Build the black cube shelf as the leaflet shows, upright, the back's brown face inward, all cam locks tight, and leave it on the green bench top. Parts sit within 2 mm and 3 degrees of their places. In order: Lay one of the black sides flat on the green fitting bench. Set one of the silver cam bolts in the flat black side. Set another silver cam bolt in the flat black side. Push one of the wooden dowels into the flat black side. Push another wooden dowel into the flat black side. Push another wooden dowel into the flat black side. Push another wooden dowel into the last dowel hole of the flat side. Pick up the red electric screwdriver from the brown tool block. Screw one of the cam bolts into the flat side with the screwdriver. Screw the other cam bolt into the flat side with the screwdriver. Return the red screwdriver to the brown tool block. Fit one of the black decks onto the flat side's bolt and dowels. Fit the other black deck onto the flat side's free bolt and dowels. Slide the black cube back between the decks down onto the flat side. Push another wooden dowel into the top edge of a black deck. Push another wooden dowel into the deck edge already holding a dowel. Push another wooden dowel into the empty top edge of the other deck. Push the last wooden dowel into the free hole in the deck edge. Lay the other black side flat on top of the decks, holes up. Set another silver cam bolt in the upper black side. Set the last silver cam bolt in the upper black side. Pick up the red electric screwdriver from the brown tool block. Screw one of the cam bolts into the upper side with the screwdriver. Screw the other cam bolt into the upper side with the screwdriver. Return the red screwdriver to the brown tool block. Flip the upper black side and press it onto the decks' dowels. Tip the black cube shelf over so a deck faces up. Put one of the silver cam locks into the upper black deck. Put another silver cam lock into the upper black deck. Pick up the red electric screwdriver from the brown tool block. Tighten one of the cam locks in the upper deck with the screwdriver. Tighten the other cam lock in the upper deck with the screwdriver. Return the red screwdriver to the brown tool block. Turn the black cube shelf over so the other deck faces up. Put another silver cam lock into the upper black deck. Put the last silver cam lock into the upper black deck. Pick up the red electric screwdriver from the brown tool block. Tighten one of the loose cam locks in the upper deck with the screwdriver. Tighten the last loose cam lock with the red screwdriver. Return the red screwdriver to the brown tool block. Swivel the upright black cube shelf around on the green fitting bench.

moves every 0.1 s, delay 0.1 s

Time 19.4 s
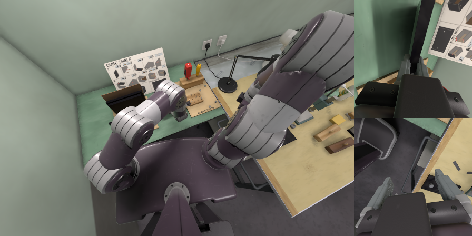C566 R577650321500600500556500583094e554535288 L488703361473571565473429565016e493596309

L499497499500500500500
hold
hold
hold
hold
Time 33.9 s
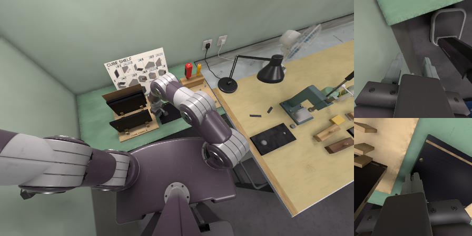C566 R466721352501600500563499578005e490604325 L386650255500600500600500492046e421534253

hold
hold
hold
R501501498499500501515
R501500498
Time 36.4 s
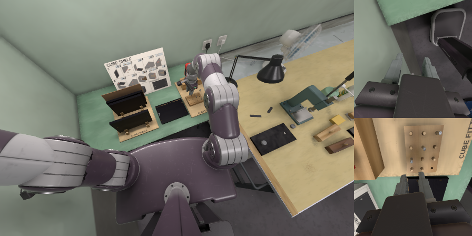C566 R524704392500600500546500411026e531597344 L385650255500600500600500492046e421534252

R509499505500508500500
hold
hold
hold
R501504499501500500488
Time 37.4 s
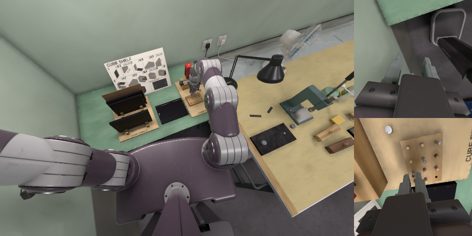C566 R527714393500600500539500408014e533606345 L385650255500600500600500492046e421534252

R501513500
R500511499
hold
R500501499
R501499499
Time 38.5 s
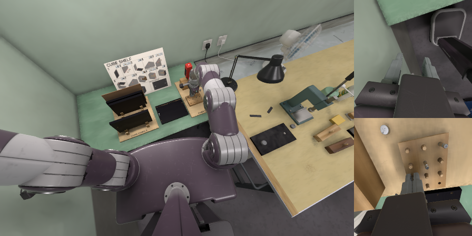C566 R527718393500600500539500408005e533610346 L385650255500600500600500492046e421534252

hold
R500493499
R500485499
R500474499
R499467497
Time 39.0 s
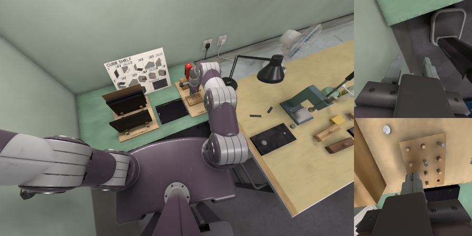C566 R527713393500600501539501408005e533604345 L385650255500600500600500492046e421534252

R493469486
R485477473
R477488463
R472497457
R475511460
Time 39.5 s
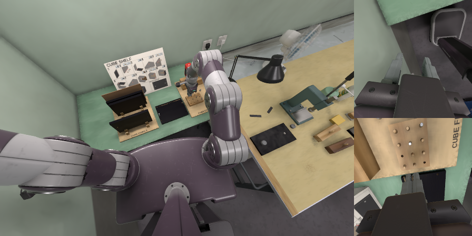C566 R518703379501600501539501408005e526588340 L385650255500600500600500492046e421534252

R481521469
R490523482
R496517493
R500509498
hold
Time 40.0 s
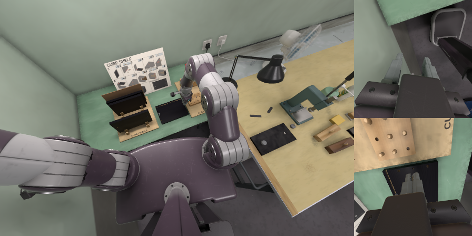C566 R513712371501600500539500408005e522593339 L385650255500600500600500492046e421534252

hold
hold
R501503499500501501500
R501508499
R501514499
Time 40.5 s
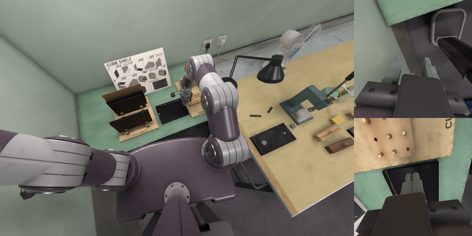C566 R513714371500600500538500408005e522595340 L385650255500600500600500492046e421534252

R501515499
R501512498
R501508498
hold
hold
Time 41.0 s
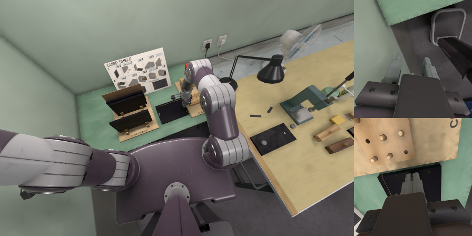C566 R513720370500600500538500408005e522600340 L385650255500600500600500492046e421534252

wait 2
R501500500
R501502500
R501503499500504500500
R501503499500511501500
R500503498500522501500
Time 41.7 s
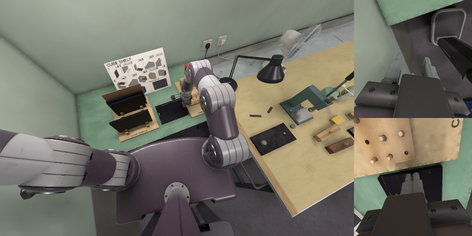C566 R513721371500600501534501406005e522601341 L385650255500600500600500492046e421533252

R500504498500533500500
R500503499500542500500
R501503499500546501500
R501503499500546502500
R501503499500545501500
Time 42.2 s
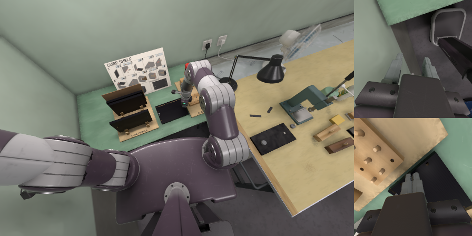C566 R513721371500600501468501405005e522601341 L385650255500600500600500492046e421534253

R501503499500535501500
R501503499500517500500
hold
hold
hold
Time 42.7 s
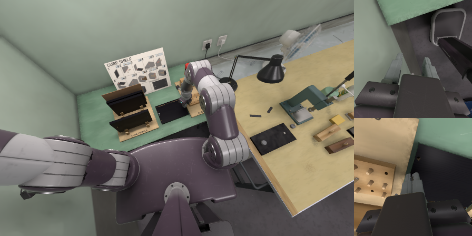C566 R513721371500600501434501425005e522601341 L385650255500600500600500492046e421534253

R501501499500500500515
R501500499
R501499500
R501497499
R501492499
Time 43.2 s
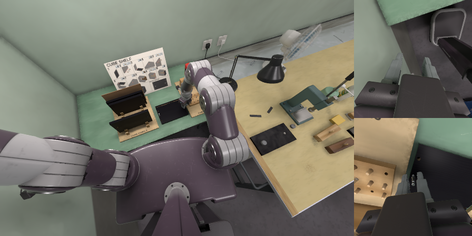C566 R513721370500600501434501425020e522601340 L385650255500600500600500492046e421533252

R501486499
R502476500
R504467503500499500500
R511463513500494500500
R519467521500487500500
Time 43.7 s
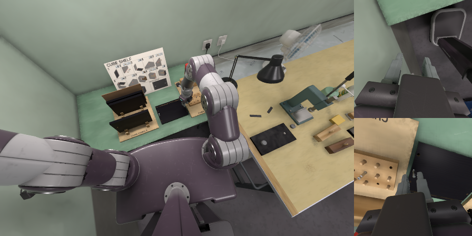C566 R514710372500600502435501424020e524589339 L385650255500600500600500492046e421534252

R521488524499482500500
R520509522499480499494
R514515516500484499500
R509511510501491500500
R504505503501496500500
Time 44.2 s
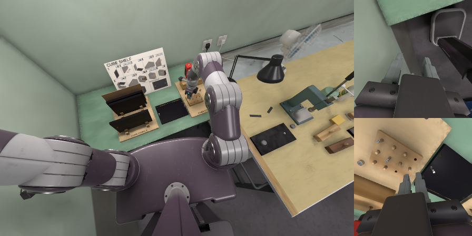C566 R523708382499600501460500408014e530594342 L385650255500600500600500492046e421533252

hold
hold
hold
hold
hold
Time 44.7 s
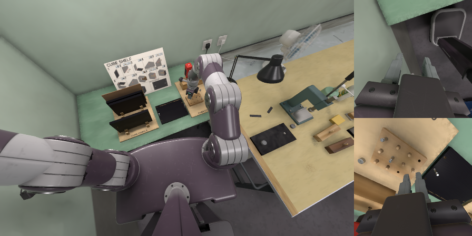C566 R523709383500600501462501408014e530595343 L385650255500600500600500492046e421534252

R501500499
hold
hold
R500506499499500500500
R500514500
R500519500
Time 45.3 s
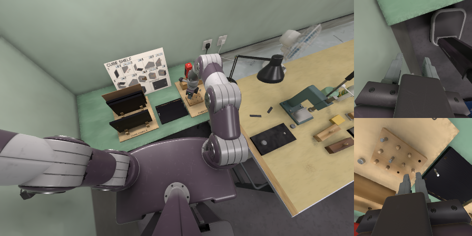C566 R523711383500600500462500408014e530598343 L385650255500600500600500492046e421534252

R501519499
R501517498
R501514498
R500508499
hold
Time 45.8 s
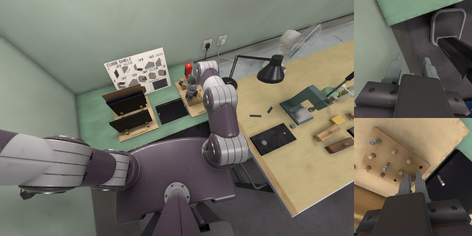C566 R523720383500600500462500408014e530606344 L385650255500600500600500492046e421533252

hold
R501499500500499500486
hold
R500500499500500500500
hold
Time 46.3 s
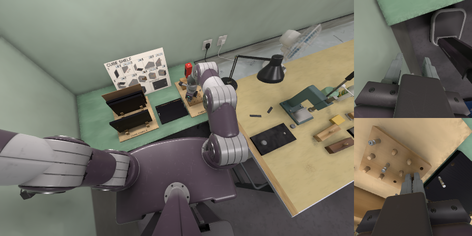C566 R523720383500600500463500407006e530606344 L385650255500600500600500492046e421534252

R501498499
R501492499
R501483500
R500470499
R497463498500499500500
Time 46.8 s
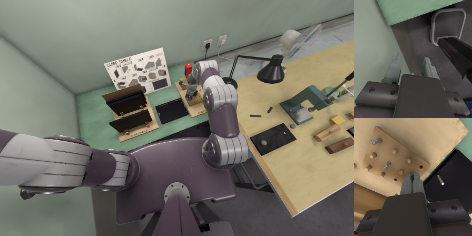C566 R523716383500600500462500407006e530599343 L385650255500600500600500492046e421534252

R480472492500494500500
R460487485499488500500
R448499480499483500500
R442504478500480500500
R442506478500479501500
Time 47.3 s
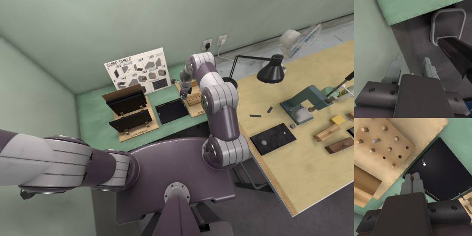C566 R506707377500600500481500402006e516592338 L385650255500600500600500492046e421534252

R442506478500477501500
R442506478500476501500
R442506478500477501500
R446506480500479501500
R452505482500481501500
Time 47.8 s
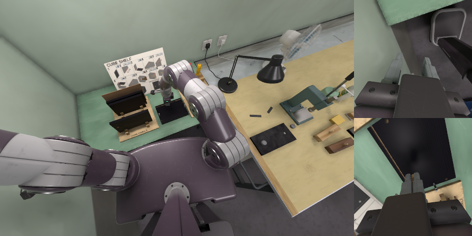C566 R476711365501600500521500402006e498598330 L386650255500600500600500492046e421533252

R464504486500486501500
R478502491500491501500
R490501495
hold
hold
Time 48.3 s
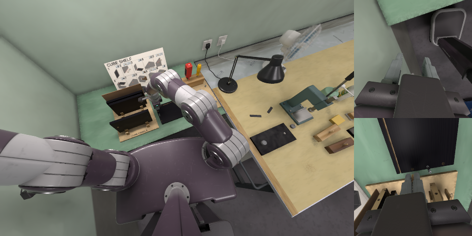C566 R462713360500600500539500408006e492601327 L386650255500600500600500492046e422533253

hold
R501504500
R502510500
R502517500
R502519501
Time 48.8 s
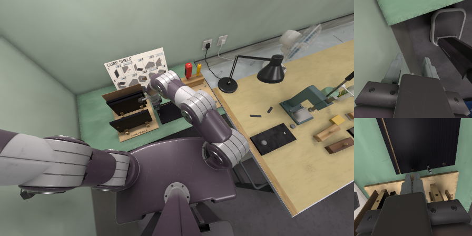C566 R462716361500600500539500408006e492605327 L386650255500600500600500492046e422533253

R502516500
R501509500
R501504499
hold
hold
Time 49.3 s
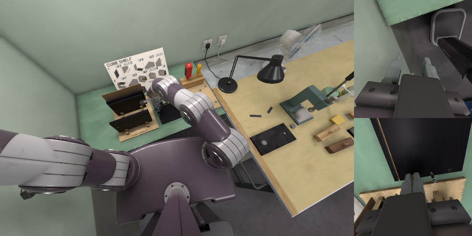C566 R463722361500600500538500408006e491610327 L386650255500600500600500492046e421533253

hold
hold
R501504499
R501507498
R501507498
hold
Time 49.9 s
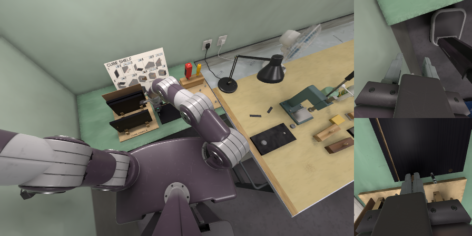C566 R462723361500600500538501408006e491611328 L385650256500600500600500492046e421534253

hold
R502504498499500500510
R502503499
hold
hold
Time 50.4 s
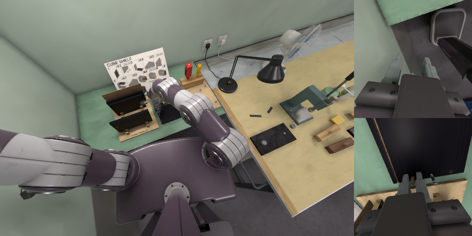C566 R463724361500600499538500408016e492612327 L386650255500600500600500492046e422533252

R501497499
R501492499
R502485500
R508474503500501500500
R518467507500503500500
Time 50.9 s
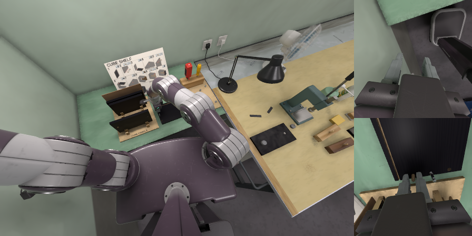C566 R464718361500600500538500407016e493606328 L386650255500600500600500492046e422533252

R531468514500506500500
R544474520500509500497
R550478524500510499500
R552482525500510499500
R553488525500510499500
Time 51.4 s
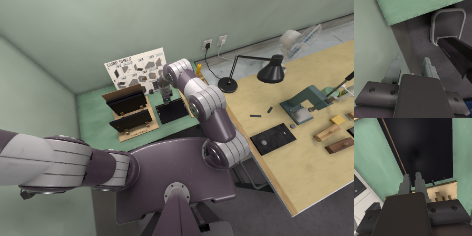C566 R485705372499600500524500403013e506592334 L386650255500600500600500492046e421533252

R554494525500510499500
R554502525500510499500
R553508525500510500500
R550511523500509500500
R544511520500508499500
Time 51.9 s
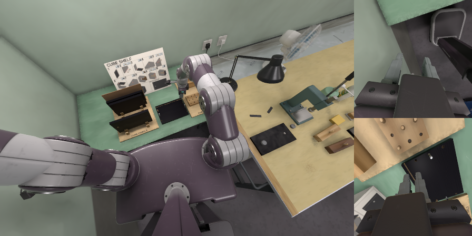C566 R511707385499600499506499400013e523596342 L385650255500600500600500492046e421534252

R533509515501505499500
R521506509501503499500
R510502504
hold
hold
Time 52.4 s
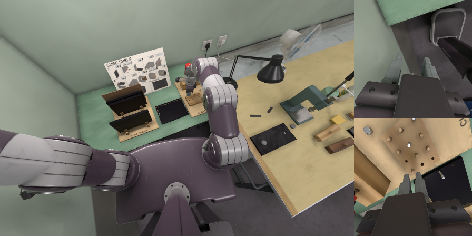C566 R520709390500600500501500400013e529600344 L385650255500600500600500492046e421533252

hold
R501499499500491500500
R501499499500480500500
R501499499500467500500
R500499500500458500500
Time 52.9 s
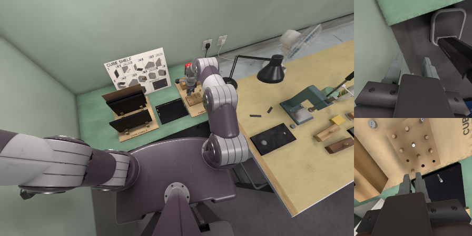C566 R520709390500600500528500404013e529600344 L385650255500600500600500492046e421534252

R500499500500454500500
R501500499500454500500
R501500499501453500500
R501499499501454500500
R500499499500453500500
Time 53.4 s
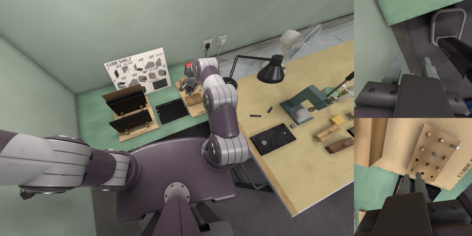C566 R520710390500600500590501457013e529600344 L385650255500600500600500492046e421534252

R500499499500453499500
R501499499500453499500
R501499499500453500500
R501499499500454500500
R501499499501454500500
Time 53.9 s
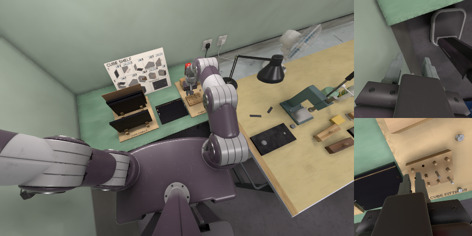C566 R520709390500600500591500541013e529600344 L385650255500600500600500492046e421534252

R500499499501453500500
R500499499500455499500
R500500500500463499500
R501500500500473500500
R501499499500485500500
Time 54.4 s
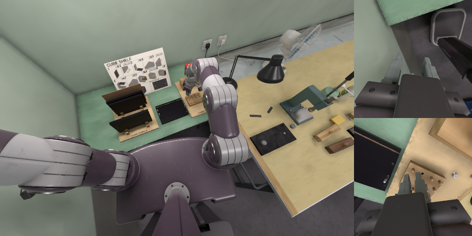C566 R520710390500600500542500591013e529601344 L385650255500600500600500492046e421534252

hold
hold
hold
R500506500
R500514500500501500500
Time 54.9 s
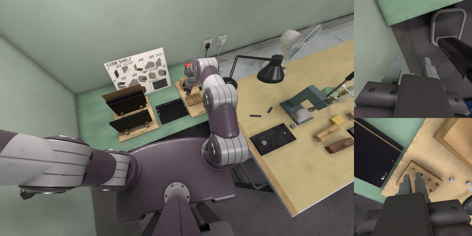C566 R520710390500600500538500592013e528601344 L385650255500600500600500492046e421534252

R500519500
R500519500
R501517499501500500500
R501513499
R501507499
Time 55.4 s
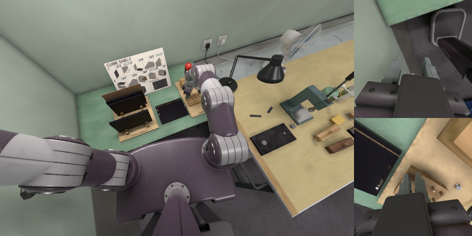C566 R520720390500600500539500592013e528610344 L385650255500600500600500492046e421533252

hold
hold
R500499499500500500487
hold
hold
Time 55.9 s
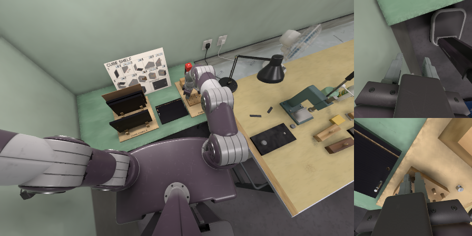C566 R520721390500600500539500592006e528611344 L385650255500600500600500492046e421534252

hold
R501498500
R501491500
R501481499
R500468498
R497462495500499500500
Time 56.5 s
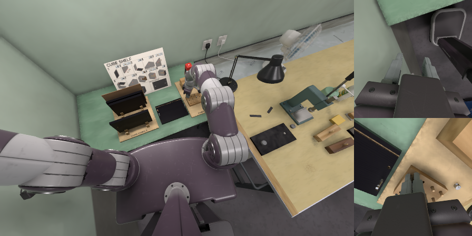C566 R520715390500600501539499592006e528604344 L385650255500600500600500492046e421534252

R482473482500495500500
R466490466499489500500
R456501457499484500500
R453505454499481500500
R453507453499479500500
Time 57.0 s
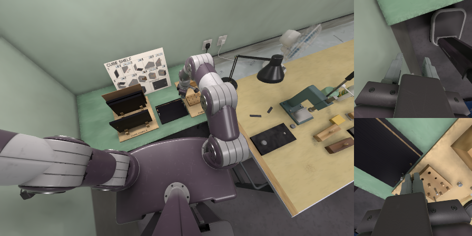C566 R505707376500600501522499598006e516592337 L385650255500600500600500492046e421534252

R454507454499478501500
R453507454499477501500
R454507455500477501500
R456507455500477500500
R460506460499479500500
